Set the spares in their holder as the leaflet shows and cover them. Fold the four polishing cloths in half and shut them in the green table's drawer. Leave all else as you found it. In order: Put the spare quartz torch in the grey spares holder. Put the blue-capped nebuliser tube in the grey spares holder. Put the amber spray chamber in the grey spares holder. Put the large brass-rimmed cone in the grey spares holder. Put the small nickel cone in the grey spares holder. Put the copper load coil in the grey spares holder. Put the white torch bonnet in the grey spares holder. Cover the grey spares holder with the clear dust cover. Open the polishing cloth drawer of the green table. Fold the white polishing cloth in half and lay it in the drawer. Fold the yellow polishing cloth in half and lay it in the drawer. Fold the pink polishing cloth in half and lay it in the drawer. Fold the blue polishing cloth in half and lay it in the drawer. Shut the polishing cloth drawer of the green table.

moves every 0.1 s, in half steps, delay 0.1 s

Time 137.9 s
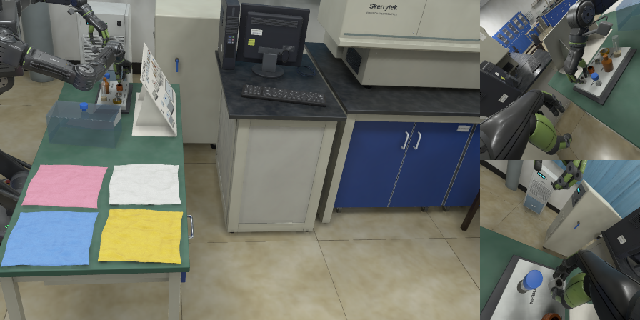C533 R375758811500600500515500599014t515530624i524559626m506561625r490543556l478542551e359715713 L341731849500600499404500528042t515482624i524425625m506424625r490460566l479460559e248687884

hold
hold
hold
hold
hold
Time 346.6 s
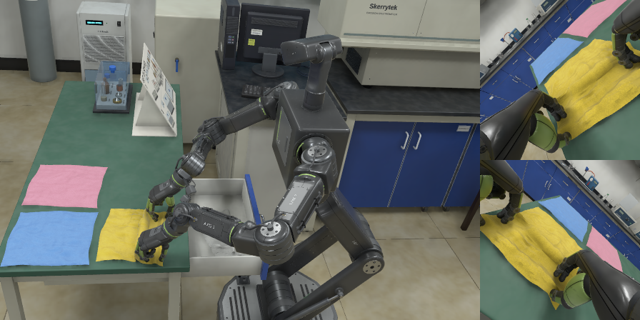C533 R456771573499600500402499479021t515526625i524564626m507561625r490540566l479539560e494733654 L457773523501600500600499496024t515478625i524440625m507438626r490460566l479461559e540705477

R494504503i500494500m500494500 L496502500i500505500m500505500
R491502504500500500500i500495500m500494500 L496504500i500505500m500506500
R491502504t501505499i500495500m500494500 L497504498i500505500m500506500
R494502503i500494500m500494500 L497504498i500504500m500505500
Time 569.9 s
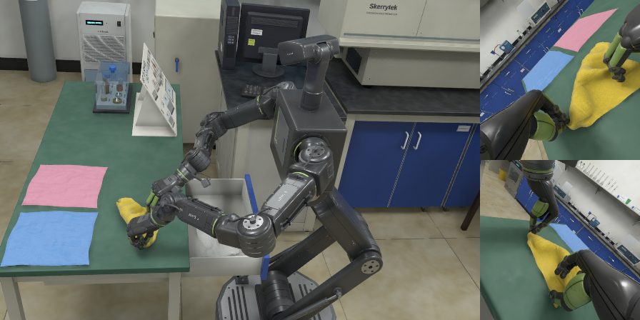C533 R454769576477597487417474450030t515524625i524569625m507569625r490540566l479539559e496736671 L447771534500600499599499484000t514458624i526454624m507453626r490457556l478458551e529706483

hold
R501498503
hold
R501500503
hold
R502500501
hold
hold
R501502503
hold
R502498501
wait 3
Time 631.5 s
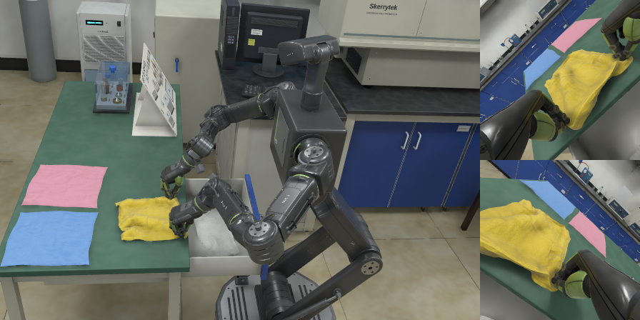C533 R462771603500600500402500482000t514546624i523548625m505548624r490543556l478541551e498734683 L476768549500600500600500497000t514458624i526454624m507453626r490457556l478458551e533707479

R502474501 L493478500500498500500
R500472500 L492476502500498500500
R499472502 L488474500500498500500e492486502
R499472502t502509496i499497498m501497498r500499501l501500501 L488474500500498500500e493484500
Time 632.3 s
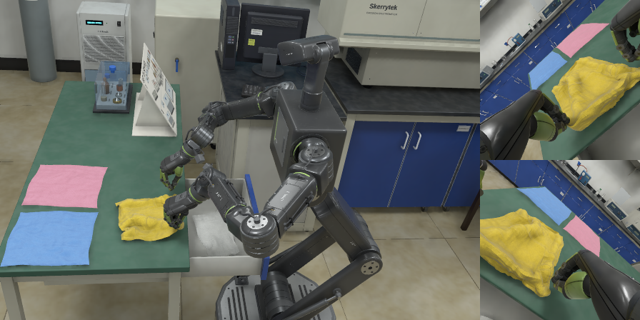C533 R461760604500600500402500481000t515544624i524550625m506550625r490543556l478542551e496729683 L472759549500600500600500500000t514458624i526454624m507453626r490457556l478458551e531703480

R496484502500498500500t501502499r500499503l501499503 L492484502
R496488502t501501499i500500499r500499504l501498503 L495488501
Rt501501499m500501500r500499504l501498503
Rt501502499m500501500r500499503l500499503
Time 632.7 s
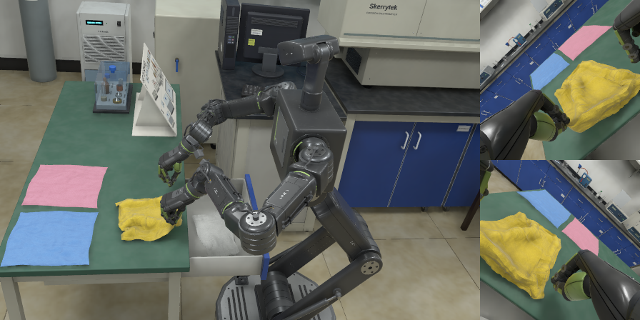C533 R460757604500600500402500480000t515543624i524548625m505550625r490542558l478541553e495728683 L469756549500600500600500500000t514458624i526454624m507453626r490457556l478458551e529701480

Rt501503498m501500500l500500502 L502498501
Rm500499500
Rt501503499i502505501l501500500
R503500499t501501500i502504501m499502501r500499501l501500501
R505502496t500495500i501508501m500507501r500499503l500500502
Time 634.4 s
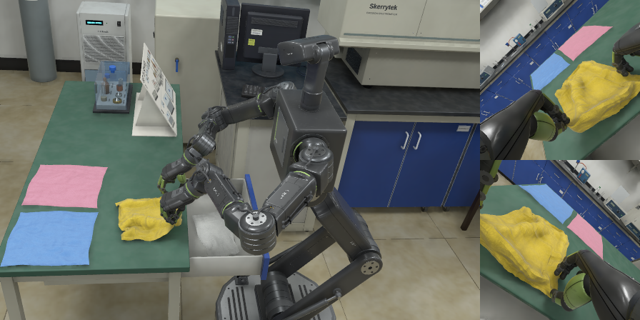C533 R463766600500600501401500485025t515526624i523567626m506567626r490540566l478539559e496733678 L469756549500600500600500500000t514458624i526454624m507453626r490457556l478458551e529701480

R502510501
R502506501
R502502501
hold
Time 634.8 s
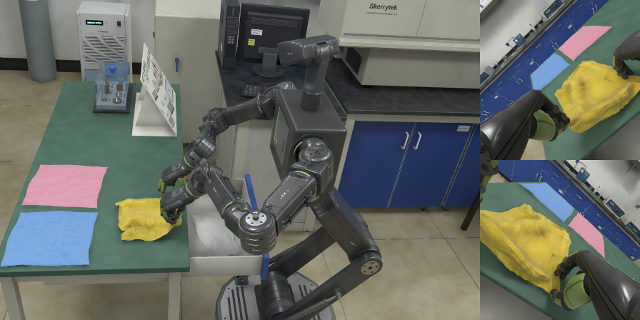C533 R463769599499600500401499485025t515526624i523567626m507566626r490540566l478539559e497735678 L469756549500600500600500500000t514458624i526454624m507453626r490457556l478458551e529701480

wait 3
R501500503
R502502501
R502504501
R502504501
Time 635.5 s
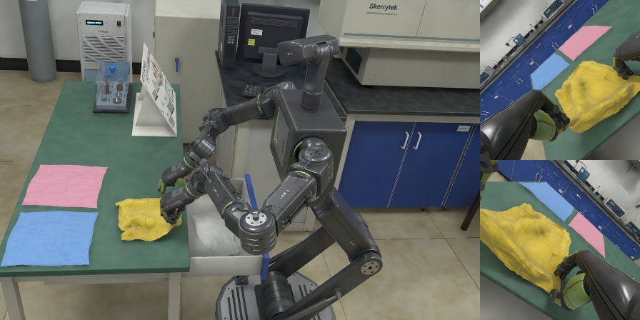C533 R463770600499600500401499485025t515526624i523567626m507566626r490540566l478539559e497735679 L469756549500600500600500500000t514458624i526454624m507453626r490457556l478458551e529701480

hold
R502502501
R502504501
R502504501
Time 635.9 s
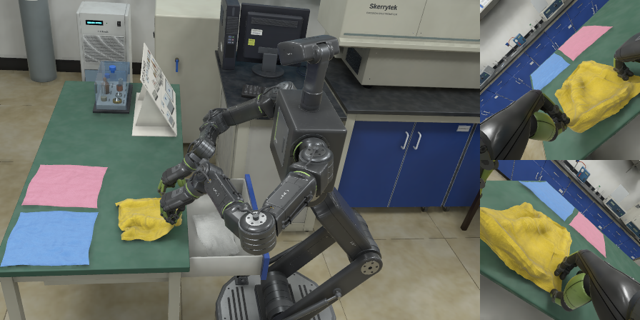C533 R463771600499600500401499485025t515526624i523567626m507566626r490540566l478539559e498735679 L469756549500600500600500500000t514458624i526454624m507453626r490457556l478458551e529701480

Ri501500500m500501500
Rt500501501
Ri501501500m499501500
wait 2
R502504501t501500500
Rt501500499
Rt501507499i500495500m501495500
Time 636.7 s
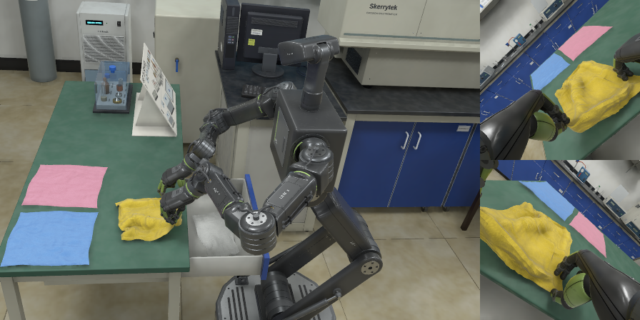C533 R463771600499600500401499486025t514527625i524567625m506567625r490540566l478539559e498735679 L469756549500600500600500500000t514458624i526454624m507453626r490457556l478458551e529701480

Rt501506500
Ri500495500m500495500
Rt500504500i500494500m500495500
Rt500506500i500493500m500495500
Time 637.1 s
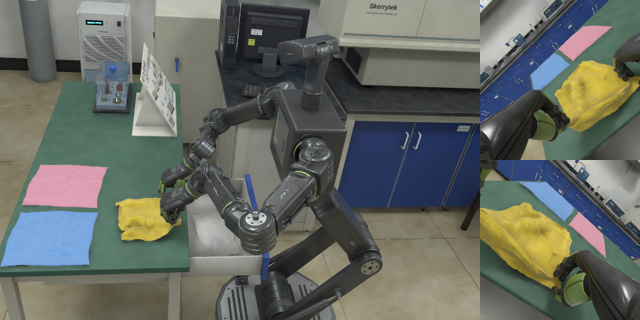C533 R462771600498600500401498486016t515531625i524564626m506562625r490540566l478539559e498735679 L469756549500600500600500500000t514458624i526454624m507453626r490457556l478458551e529701480

R506504501i499498499m500495500
R506504501t500505500m500495500
Rt500506500m500495500
Rt500506500m500495500
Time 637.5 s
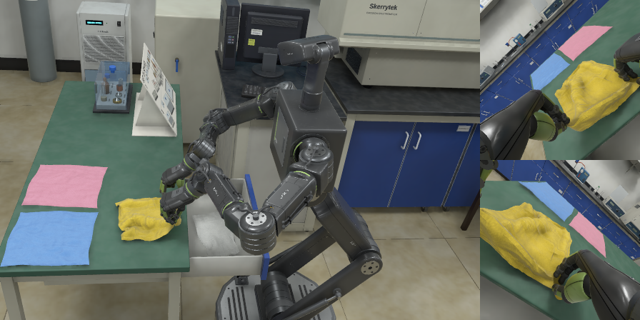C533 R462771600499600500401499486007t515537625i524562626m506556625r490540566l478539559e498735679 L469756549500600500600500500000t514458624i526454624m507453626r490457556l478458551e529701480

Rt500507500m500494500
Rt500507499m500494500
Rt501508497i500497499m500497498
Rt502520492i499491497m499493495r500501498l501501498
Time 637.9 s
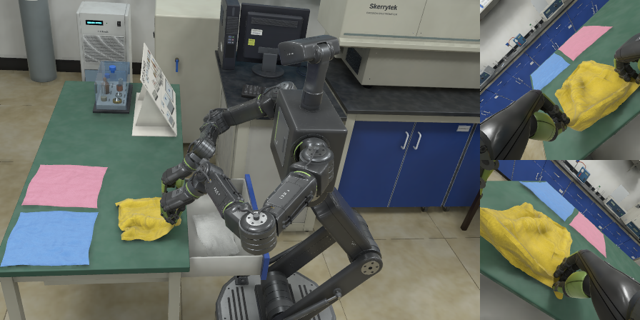C533 R463771599499600500401499485001t514540626i523562625m507549626r490540566l478539559e498735679 L469756549500600500600500501000t514458624i526454624m507453626r490457556l478458551e529701480

R499502502t504530487i498487496m498489493r500500497
R499502502500500500500t504530486i498488496m498487493r500500497l501501497
Rt502526487r500500497
Rr500500497l500500498
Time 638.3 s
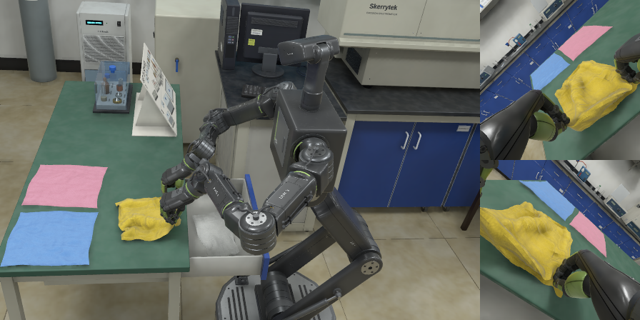C533 R463771600500600500401500485000t517547624i523555624m507548624r490540563l479540557e498735679 L469756549500600500600500500000t514458624i526454624m507453626r490457556l478458551e529701480

R500500500r500500497l500500498
R499502502r500500497l500500498
Rl500501498
R499502502r500501497l500501498
R497502501l500501498
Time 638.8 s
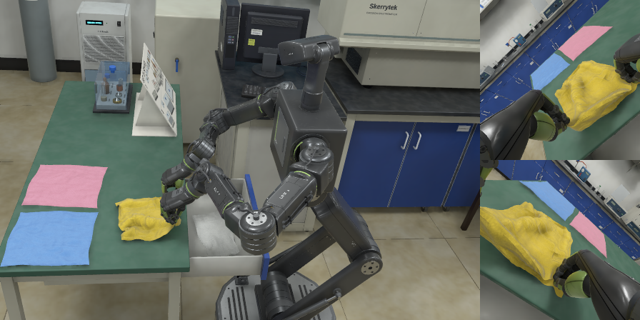C533 R463771599499600500401499485000t517548623i523556624m506545623r490540559l479540554e498735679 L469755549500600500600500500000t514458624i526454624m507453626r490457556l478458551e529701480

Rl500501498
Rr499501499
R499502502
Rr500502499
R499502502
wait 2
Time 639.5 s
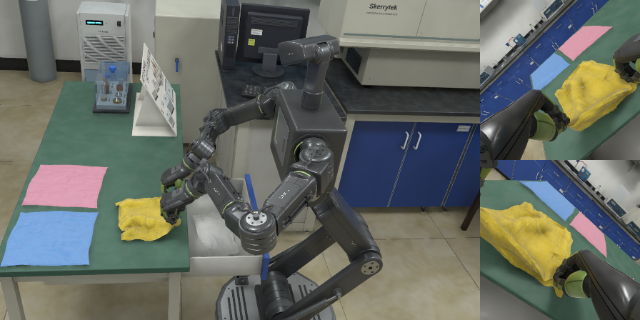C533 R462771599500600500401500485000t517548623i523556624m506545623r490543556l478542551e498735678 L469756549500600500600500500000t514458624i526454624m507453626r490457556l478458551e529701480

R499502502
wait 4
R501496503
R499494502
R499488502500502500500
R502480501
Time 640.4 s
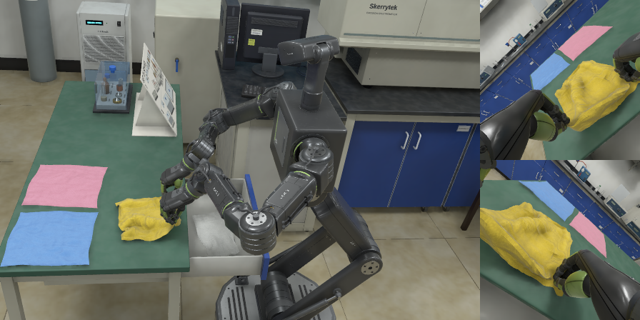C533 R462771599500600500401500485000t517549623i523556624m506545623r490543556l478542551e498735678 L469756549500600500600500500000t514458624i526454624m507453626r490457556l478458551e529701480

R503474499r499500500
R502472501
R501470503
R500472504500498500500
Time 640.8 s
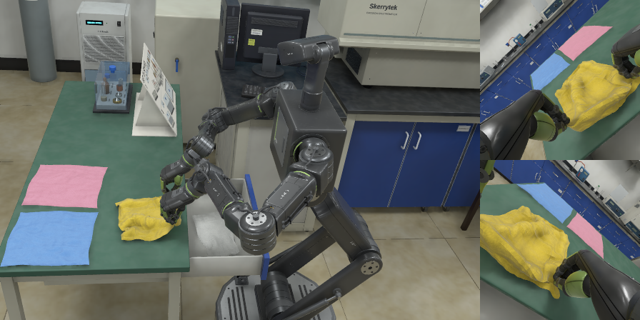C533 R462766599500600500401500486000t517549623i523557624m506545623r490543556l478542551e496734678 L469756549500600500600500501000t514458624i526454624m507453626r490457556l478458551e529701480

R499472506501496498500t502522488m499493495
R498474508500496500500t501519490i499492497m499494496r500501499l500500499
R496476507500496500500t500510495i500496499m499498499r500501498l500501498
R496480507500496500500t499501498i500501500m500502501r500501498
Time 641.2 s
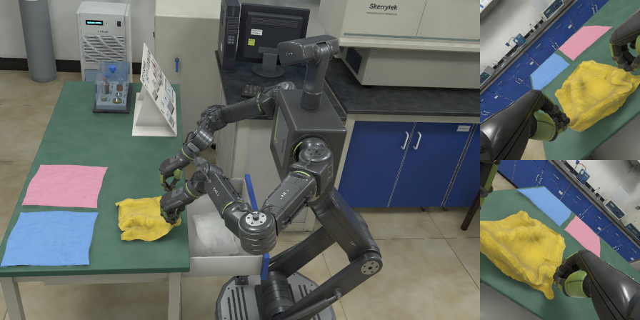C533 R461760600500600500401500484000t517550623i523557624m506545623r490543556l478542551e495731678 L469756549500600500600500500000t514458624i526454624m507453626r490457556l478458551e529701480

R499484506500496500500t498497500i500503501m501504502r500501500l501500500
R500488504r500499503l501499503
R501492503500498500500t498498500m500503501r500498504l501498504
Ri500499500r500498504
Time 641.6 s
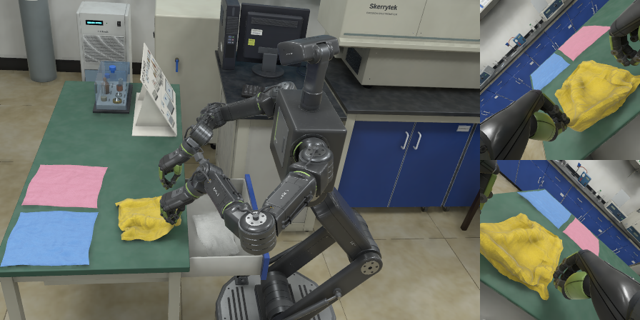C533 R460757601500600501402500481000t517548622i524560625m506546624r490544555l478542550e494730680 L469756549500600500600500500000t514458624i526454624m507453626r490457556l478458551e529701480

Rl501499502
hold
Rr500500501l500500501
Rt498492502i500506501m499501500l500500501
Rt497479504i499521503m499493486r500499502
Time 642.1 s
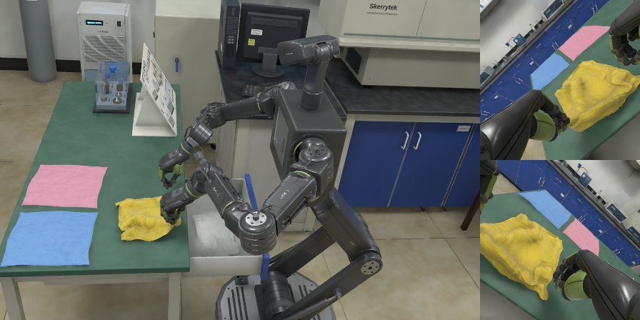C533 R460757601500600501402500481000t517547622i524560625m505547623r490542560l478540554e494729680 L469756549500600500600500500000t514458624i526454624m507453626r490457556l478458551e529701480

Rt496457504i497534502m499492468r500500502l500500502
Rt497455501i495536498m499498459r500500502l501498503
Rt500462497i494524495m501505470r500500502l501499504
Ri494512496r500500502l501499503
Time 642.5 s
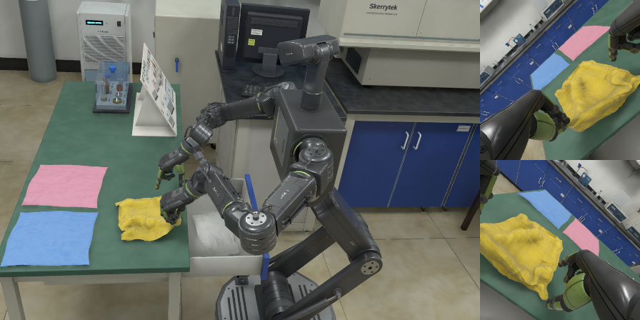C533 R460757601500600501402500481050t514503626i520598627m504540583r490541562l479539557e494729680 L469756549500600500600500500000t514458624i526454624m507453626r490457556l478458551e529701480

Rt501489497m501503495r500500502l500500502
Rm501501498r500500502
hold
Rr500499501
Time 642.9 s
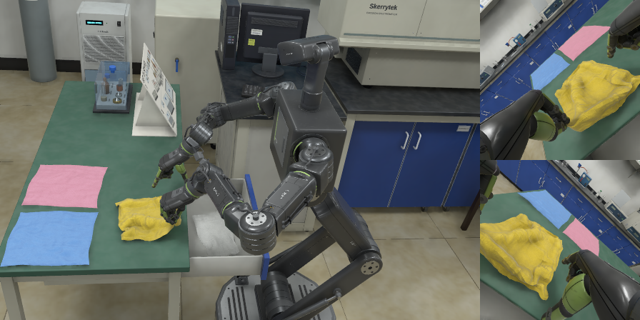C533 R460757601500600501402500481072t515488623i515606624m506544575r490541565l479539559e494729680 L469756549500600500600500500000t514458624i526454624m507453626r490457556l478458551e529701480

Rr500499501
Rt500507502i500495502
R502500501
R502500501498498499500t500510501i500489501
R503502499497496501500i500495500
R504502498499496502500t500512500i500489500
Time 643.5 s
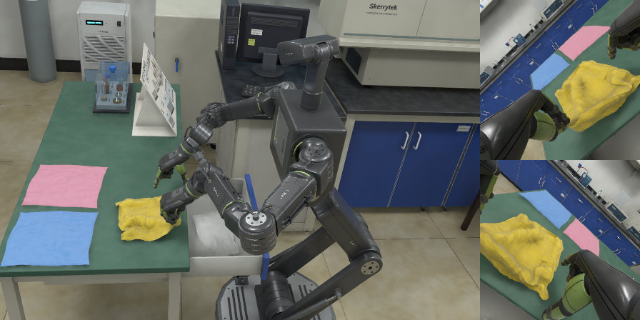C533 R460757601500600500402501480061t515495624i515598626m506544575r490540566l479539559e495730680 L469756549500600500600500500000t514458624i526454624m507453626r490457556l478458551e529701480

R504504498500494500500t500513500i500488500
R502506497500494500500t500513500i500488500
R504508498500494500500t500512500i500489500
R504508498500494500500t500511500i500488500
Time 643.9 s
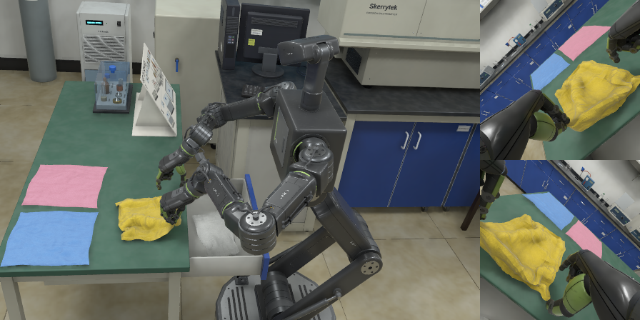C533 R461759601500600500403500476039t515510624i515584625m506544575r490540566l479539559e495730680 L469756549500600500600500500000t514458624i526454624m507453626r490457556l478458551e529701480

R503508499499494502500t500510500i500488500
R502508501499494502500t500509500i500488500
R502508501500494500500t500509500i499494500
R503510499500494500500t501504500i500494500
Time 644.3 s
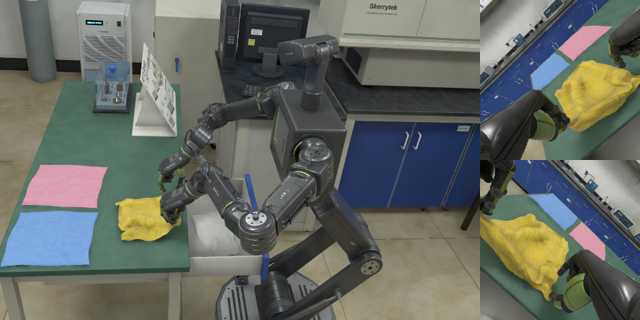C533 R461761600500600500404500472019t515522624i515570626m506544575r490540566l479539559e496731681 L469756549500600500600500500000t514458624i526454624m507453626r490457556l478458551e529701480

R502512501500494500500t500503500
R502512501500494500500i500496499e502498508
R502512501t500509498i501490497m500500498r500500499l500500499
R502508501500498500500t500502499i500498499m500499500r500500501l501500500
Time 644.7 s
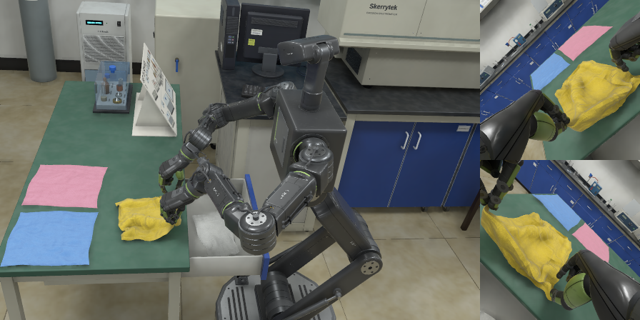C533 R461764600500600500405500467011t515527624i515564625m506544575r490540566l479539559e497731683 L469756549500600500600500500000t514458624i526454624m507453626r490457556l478458551e529701480

R502506501500498500500t501507498i501494498m500500498r500500499l500500499
R502504501t501511497i501490497m500500497r500500497l501500497
Ri502489497m500500497
Rt499493502i498509503m500500502r500500502l500500502
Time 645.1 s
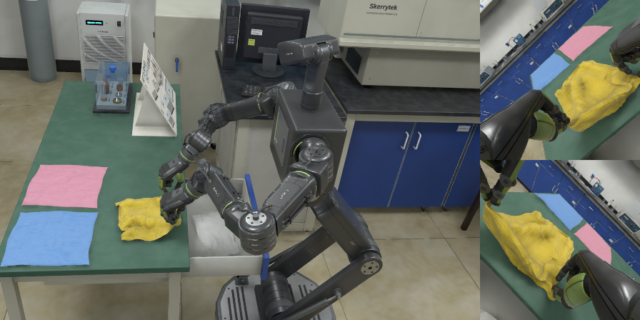C533 R461766600500600500406500466000t516536622i517555623m506544572r490540565l479539558e497731683 L469756549500600500600500500000t514458624i526454624m507453626r490457556l478458551e529701480

Rt499490503m500500502r500500502l500500502
Rm500500502r500500502
Rm500500501r500500501l500500501
hold
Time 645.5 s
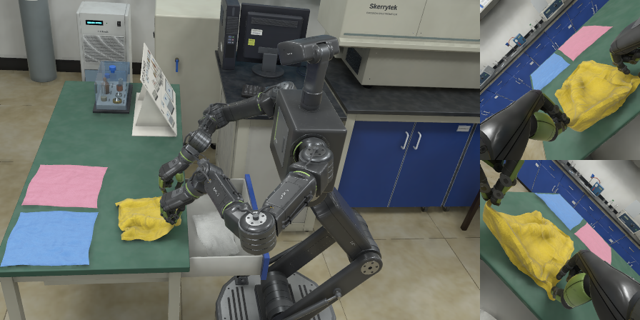C533 R461766600500600500406500466007t515531624i515562625m506544573r490540565l479539559e497732683 L469756549500600500600500500000t514458624i526454624m507453626r490457556l478458551e529701480

Ri500501500
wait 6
R500506500
R501514498
R501518498
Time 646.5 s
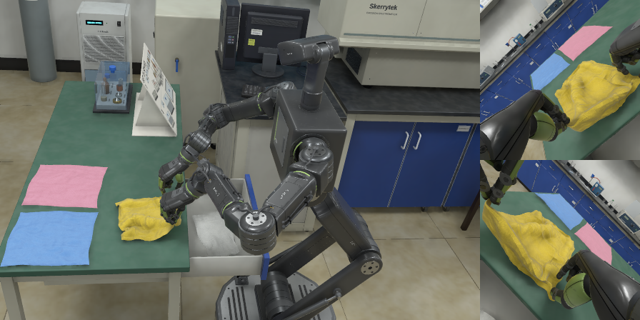C533 R461766600500600500406500466009t515529624i515563626m506544574r490540566l479539560e497732683 L469756549500600500600500500000t514458624i526454624m507453626r490457556l478458551e529701480

R500516500
R502510501
hold
hold
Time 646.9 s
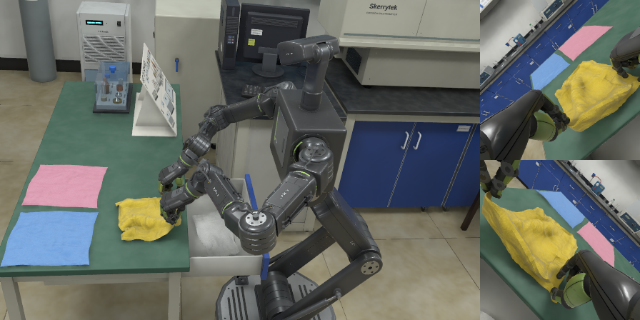C533 R461770599500600500406500466009t515529624i515563626m506544574r490540566l479539560e498733683 L469756549500600500600500500000t514458624i526454624m507453626r490457556l478458551e529701480

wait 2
R502500501
R502502501
R502502501
R502502501
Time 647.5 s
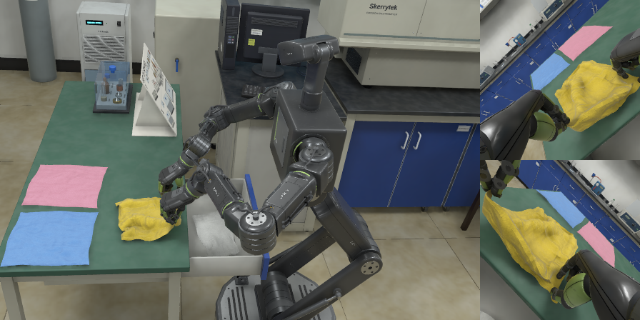C533 R461770599500600500406500466009t515529624i515563626m506544574r490540566l479539560e498734683 L469756549500600500600500500000t514458624i526454624m507453626r490457556l478458551e529701480

R502502501
R502502501
R502504501
hold
R502504501498500499500
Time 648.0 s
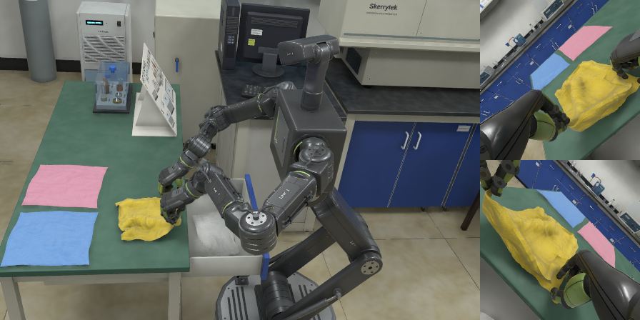C533 R461771599500600500406500466009t515529624i515563625m506544574r490540566l479539560e499734683 L469756549500600500600500500000t514458624i526454624m507453626r490457556l478458551e529701480

hold
Rt501501500
Ri500502500
Rt500506500i500496500
R502502501
Ri501495500
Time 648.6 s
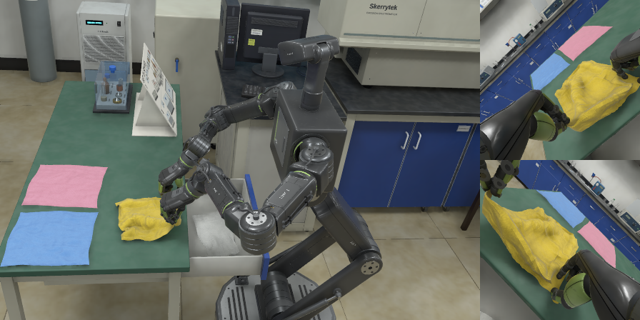C533 R461771599500600499406500466009t514529625i515563625m506544574r490540566l479539560e499734683 L469756549500600500600500500000t514458624i526454624m507453626r490457556l478458551e529701480

Rt501501499i501494500
hold
R499502502i500495500
Ri501494500
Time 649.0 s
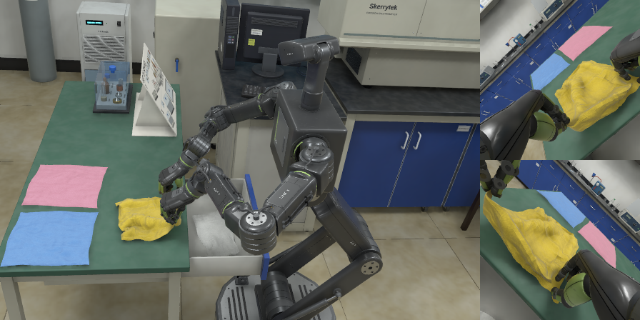C533 R461771599500600499406500466005t514530624i516557626m506544574r490540566l479539560e499734683 L469756549500600500600500500000t514458624i526454624m507453626r490457556l478458551e529701480

Ri501494499
Ri501494498
Ri501494498
R503502502
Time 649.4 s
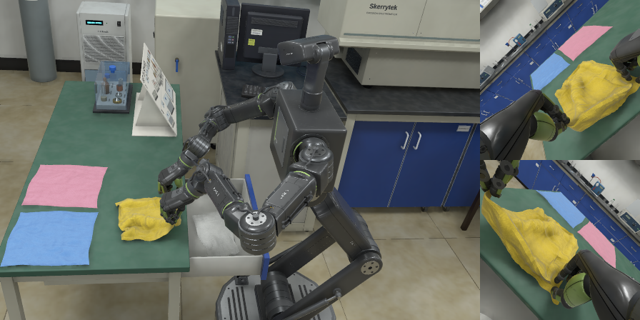C533 R460771599500600499406500466001t515531624i517552626m506544574r490540566l479539560e499734683 L469756549500600500600500500000t514458624i526454624m507453626r490457556l478458551e529701480

Ri500499500
hold
Ri500499500
R501502503t500504499
